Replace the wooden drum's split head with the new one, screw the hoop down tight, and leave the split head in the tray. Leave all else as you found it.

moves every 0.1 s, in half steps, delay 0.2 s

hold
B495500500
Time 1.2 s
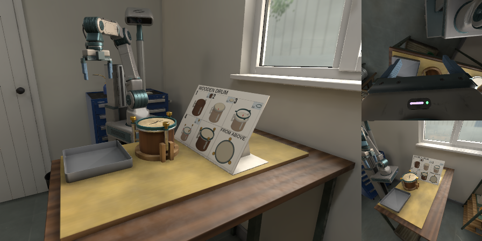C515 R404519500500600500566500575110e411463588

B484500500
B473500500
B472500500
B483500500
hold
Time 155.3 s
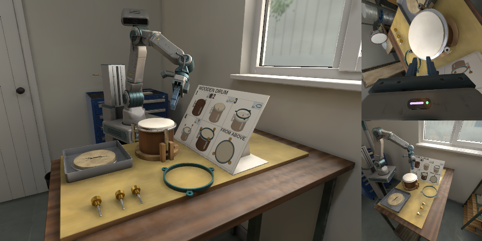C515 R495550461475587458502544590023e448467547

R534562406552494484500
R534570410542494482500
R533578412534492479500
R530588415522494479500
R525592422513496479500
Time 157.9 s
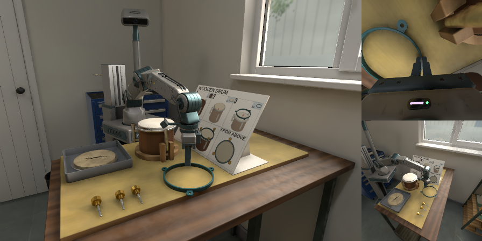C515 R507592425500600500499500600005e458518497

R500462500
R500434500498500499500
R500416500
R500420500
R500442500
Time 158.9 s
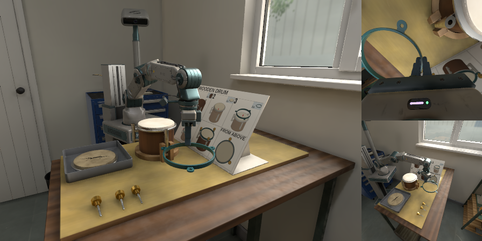C515 R507572425500600500499500600005e459513499

R497450507498520499500
R493424519498546499500
R487414532498572499500
R480408544498588499500
R476410555500594500500
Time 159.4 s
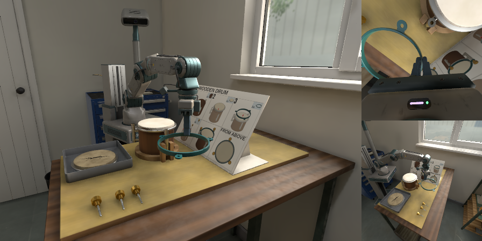C515 R505556430500600499539500592005e458505504

R473420567500596500500
R470432579500594500500e462408573
R468458591498594499500
R468488591498590499500
R477518573501568498500
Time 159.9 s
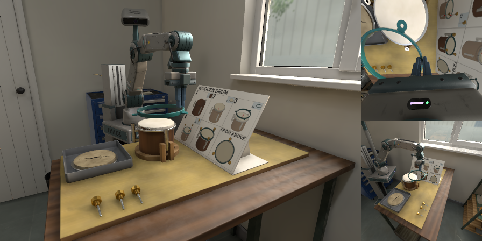C515 R498540448500600499593500536005e450481522

R486536544500542500500
R493534517502520501500
R498520506
R497508501
hold
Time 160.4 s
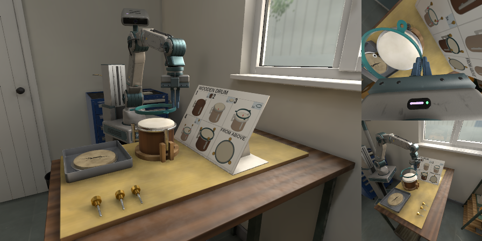C515 R495546459501600500600499500005e446473532

hold
R500498500499500502500
hold
hold
R503508499501500503500
R503522499
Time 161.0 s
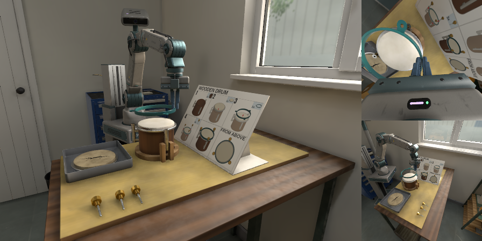C515 R495547459500600499600500500005e446474532

R503538499
R500546500
R500544500
R500536500
R499522502
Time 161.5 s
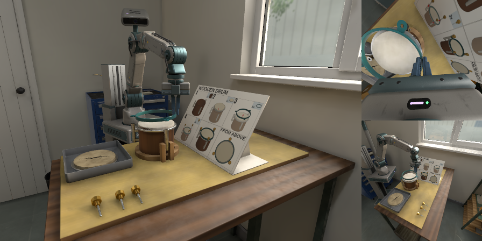C515 R495555459500600500600500500005e448475530

R500512500
R498506499
R498504499500500500515
hold
hold
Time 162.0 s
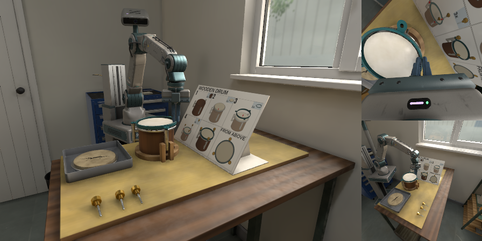C515 R495560459500600500600500500013e448476529

hold
hold
hold
R500478500
R496456494500506500500
R482446469495528496500
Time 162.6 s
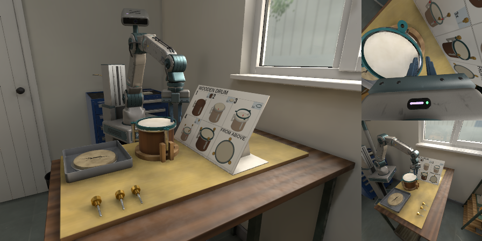C515 R495557458500600500600500500020e448476529

R468454440490552492507
R459476421484572485500
R459498414481584477506
R459514414479588472500
R458524416480588468506
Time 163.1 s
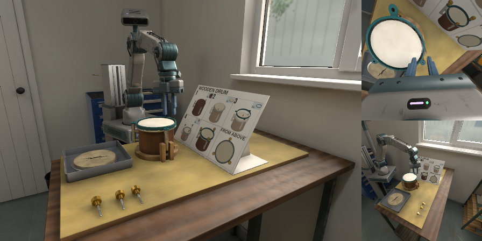C515 R488550443507599488587488452031e446476529

R460532417483586463500
R462536418485584457500
R465540421489582452500
R466542424491580449500
R467544422492578445500e476522464
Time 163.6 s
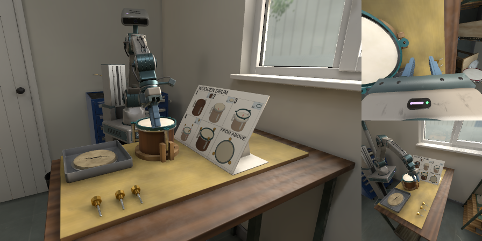C515 R476559419523589461510458410037e443478524

R466548424495576442500e468528457
R470550425497572438500
R474550427498568435500
R476556426504564432500
R478560426508558437500
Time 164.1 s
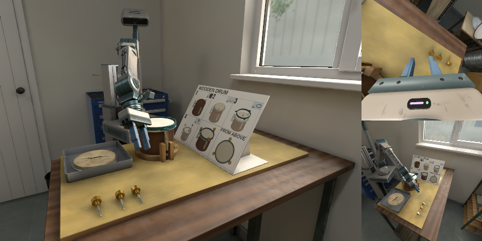C515 R468572399534572439432474431037e435486512

R490558440507540455500
R502550458503522475500
R505534476500510489500
R504520489
hold
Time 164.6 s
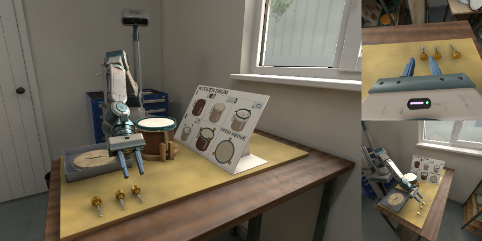C515 R466584387536565433412500452037e426500500

R501502498
hold
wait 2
R501502498
R501504496
R502508494
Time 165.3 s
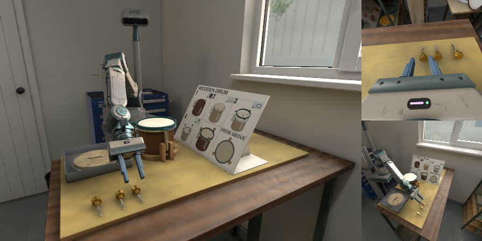C515 R466585386536564433412500452037e425501499

R502510494
R501510492
R501508492501502498500
R503508493
R503508493
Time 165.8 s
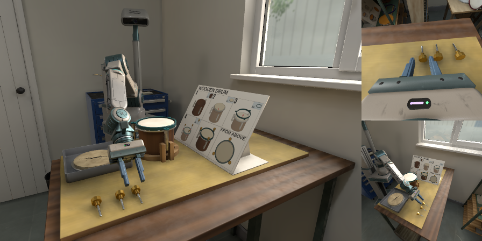C515 R467587385536564433412500452037e426504497

R503508493
R502508494500502500500
R502508494
R503508493
R503508493
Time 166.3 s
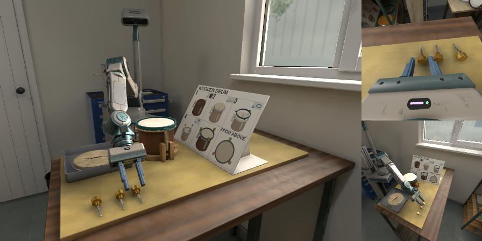C515 R468590383536564432411500453037e428506496

R501508496
R500506500
R500506500
R500506500
R500506500
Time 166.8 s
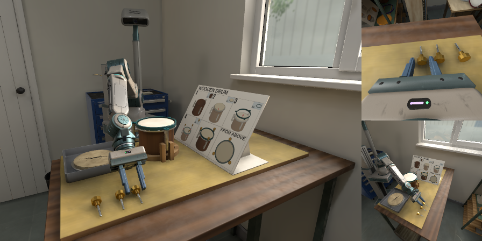C515 R468592382536564432411500454037e428508495

R500506500
R500500500
hold
hold
hold
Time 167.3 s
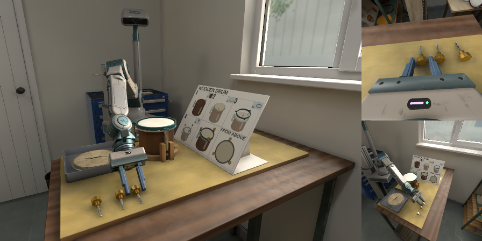C515 R468592382536564432411501454037e428509495

hold
hold
hold
R500498500500500500475
hold
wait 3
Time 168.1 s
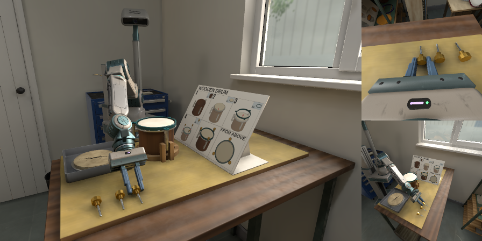C515 R468592382536564432411500454024e428508495

hold
R500476500
R499452504499498504500
R495430522493484517500
R492420540487470533500
R487418553482458551500
R486426561480446561500
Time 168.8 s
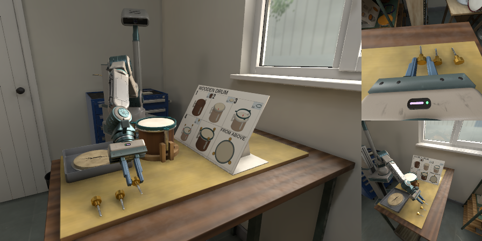C515 R468581384536565433416491447024e430498501

R486434566482440566500
R481436568482440566500
R484438571484438567500
R483440573485436565500
R483444573487434564500
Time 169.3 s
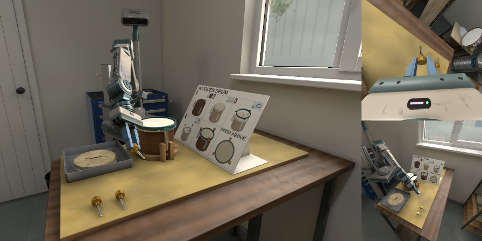C515 R464562401530572437470445422024e432480518

R483444575488432562500
R481446579488432562500
R480448581491430561500
R482452583491430559500
R482458583494428558500
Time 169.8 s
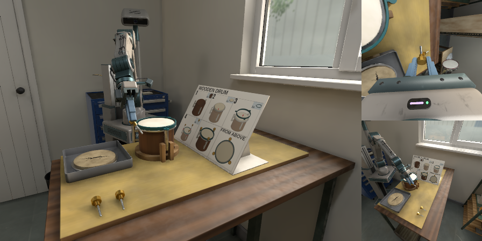C515 R459545423522581445559444442024e429468538

R482464588495426556500
R479472591495426554500
R479490595496426552500
R480508591496432546500
R486530568499452530500
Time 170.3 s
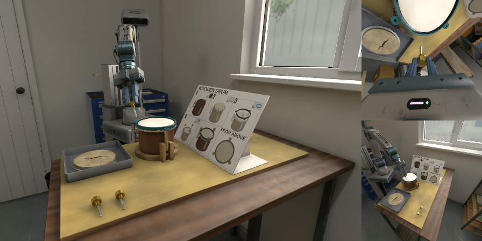C515 R453537447514586452599484501024e427461558

R492544540500476515500
R498538516500490506500
R500522504
R500508500
hold
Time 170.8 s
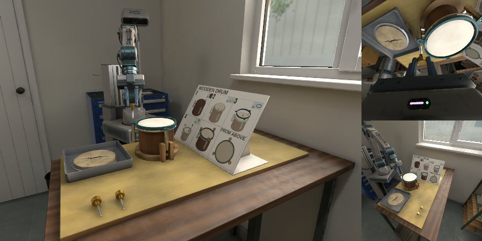C515 R451545457512588454597499524024e427460565

R500500500
hold
hold
hold
R500502500
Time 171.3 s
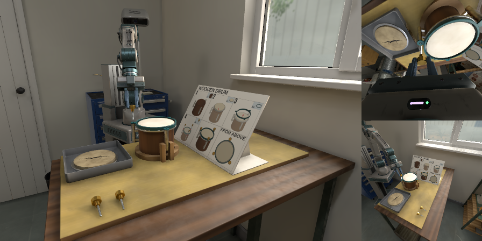C515 R451545457512588454597499524024e427460564

R499504502
R499508502
R499510502
R502510501
R502510501
R500510500
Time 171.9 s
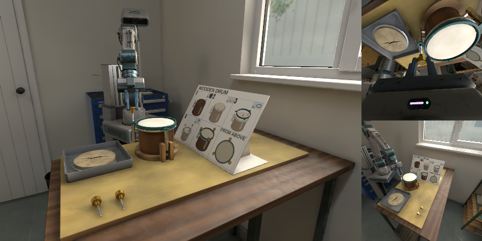C515 R451548458512588454597499524024e427460564

R498510499
R500512500
R500512500
R502512501
R500510500
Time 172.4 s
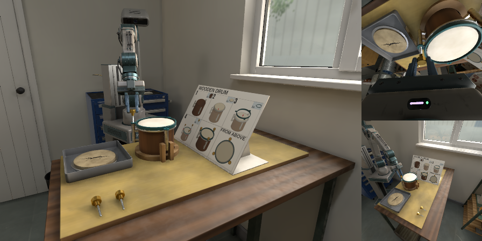C515 R451551457512588454597499524024e427460562

R502510501
R502512501
R502512501
R502512501
R502512501
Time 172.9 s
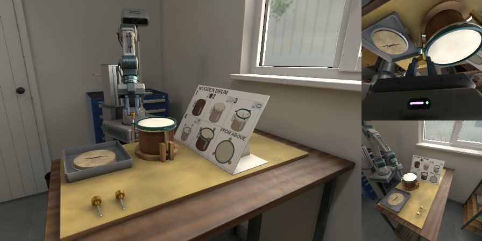C515 R451554457512588454597499524024e427460561

R502512501
R502510501
R502510501
R504508501
hold
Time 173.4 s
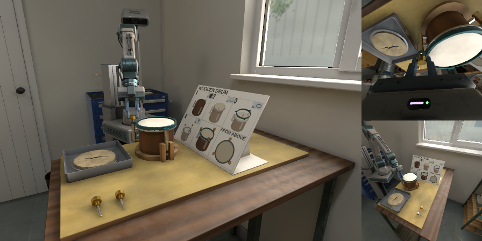C515 R451557457512588453597499524024e427461560

R502500501500500500500
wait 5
R504500500502500501513
hold
hold
hold
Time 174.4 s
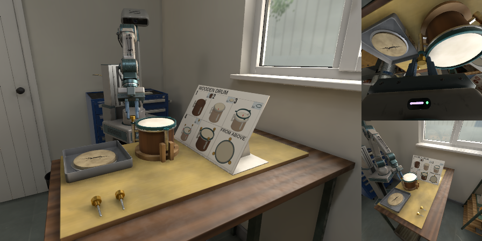C515 R451557457512588454597500523024e427461559

hold
hold
hold
R499486508
R496466516501500498500
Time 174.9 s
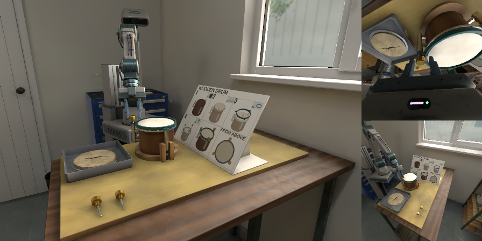C515 R452557457512588454597500524037e427461559

R491440507500508494500
R487424484502522486500
R488438450502542473500
R491468421506562459500
R497500406508574449500
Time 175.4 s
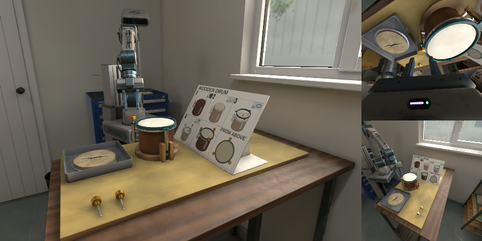C515 R450543457513587453599492513037e426460564

R500518403507576445500
R501530408505574444500
R502538410506574442500
R505544413509572441500
R504548415509570439500
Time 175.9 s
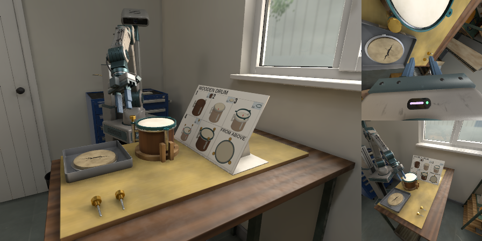C515 R449546432521583448571450450037e426466543

R505550418512570438500
R504554420515568437500
R506556421515566437500
R506556421515566435500
R508556421518564434500
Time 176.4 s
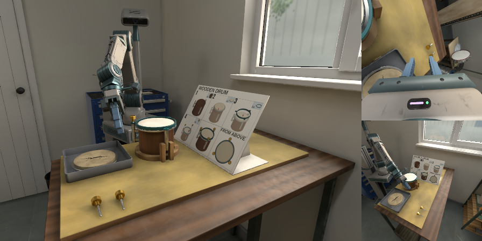C515 R450561408530575440484442420037e426477522

R507558423519562432500
R509562424521560433500
R511566425522558435500e493578432
R515562435517544453500e500574442
R513554451510524474500
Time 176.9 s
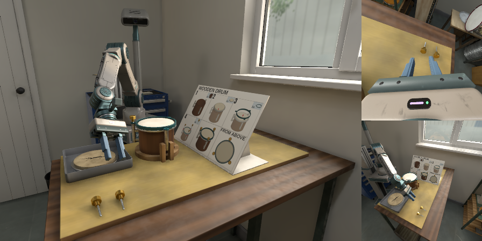C515 R452575389536567435423482438037e425495503

R510538470504510489500
R506522485
R502510494
hold
hold
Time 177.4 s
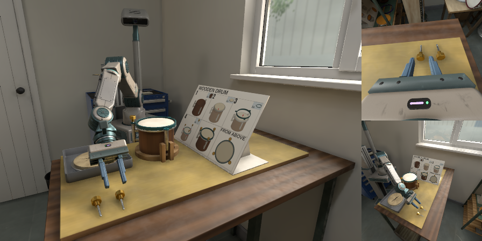C515 R454586380537565434412501452037e426506496

hold
R510508496498512499500
R518518488497520501500
R519524484497516501500
R513522484
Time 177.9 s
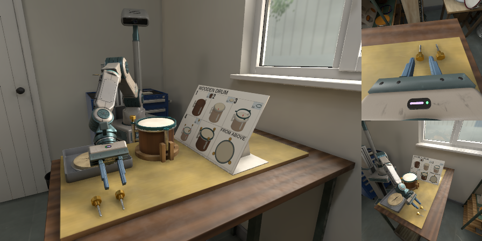C515 R455587379534564431410501456037e429506496

R505520487
R504512491500500500475
R501506496
hold
hold
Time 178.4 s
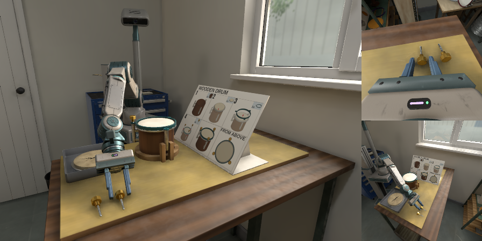C515 R458592376530564429408500461025e431511494

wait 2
R500476500
R502452505500498504500
R513426522500490517500
R524416542499480534500
R529412557502470553500
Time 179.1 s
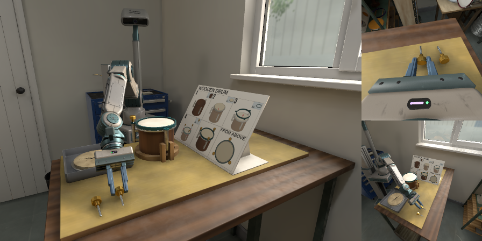C515 R459583377529566430409495458024e436505497

R529416566507464568500
R530420570512460572500
R530422575516458571500
R529424577521456571500
R532426580524454570500
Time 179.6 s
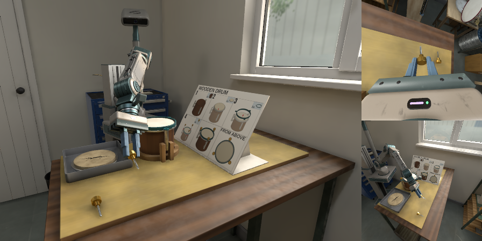C515 R466563392512580441439459433024e458492514

R534428583527452567500
R535432585532450565500
R539440589535450562500
R542448593539450559500
R546466600541450553500
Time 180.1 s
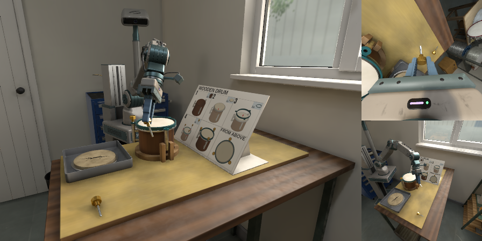C515 R476543416478590462509463407024e468489525

R546488599538452544500
R539516574527468528500
R525536545516484515500
R510538519507494505500
R502524505
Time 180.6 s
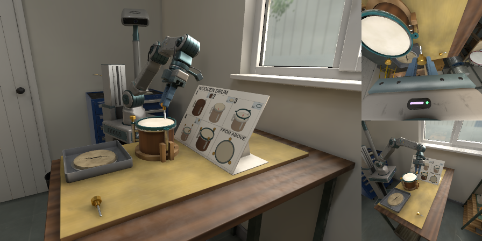C515 R486542437459588476547497412024e476488532

R499508502
hold
hold
hold
hold
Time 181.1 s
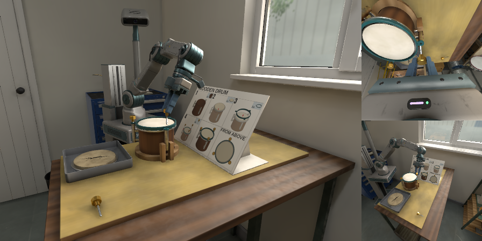C515 R487545438459588476548498412024e476488533

R500502500
R499506497
R500510496
R500512496
R498510499
R498510499
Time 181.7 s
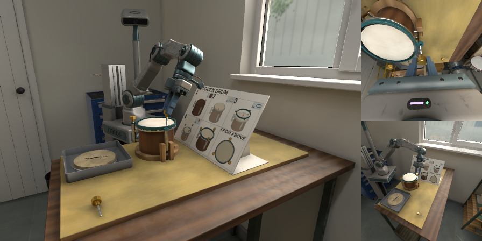C515 R487547437459588476548498412024e476489532

R500510500
R500512500
R500512500
R500512500
R500510500
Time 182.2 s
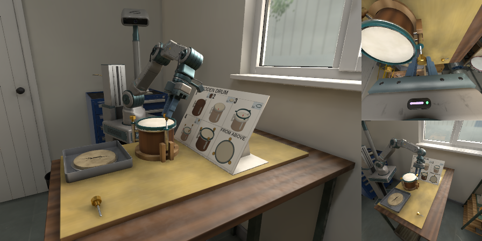C515 R486550437459588476548498412024e477489532

R502512501
R502510501
R502512501
R502512501
R502512501
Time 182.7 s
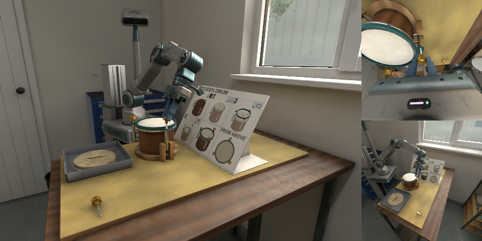C515 R486553437459588476548498412024e477490532

R502510501
R502510501
R502510501
R502512501
R502512501
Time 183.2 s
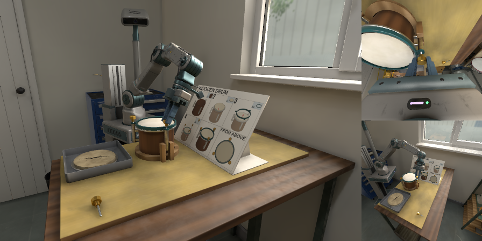C515 R486556437459588476548498412024e478490532

R502510501
R502500501
hold
hold
hold
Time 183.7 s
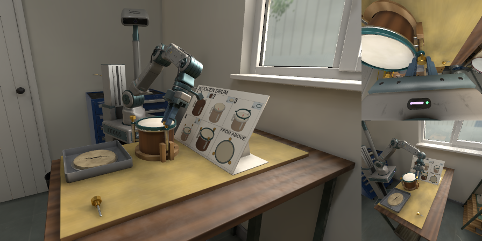C515 R486557437459588476548498412024e478490532

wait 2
R502500501502498501513
hold
R502500501
hold
R502494501
R507474505
R509454504499502497500
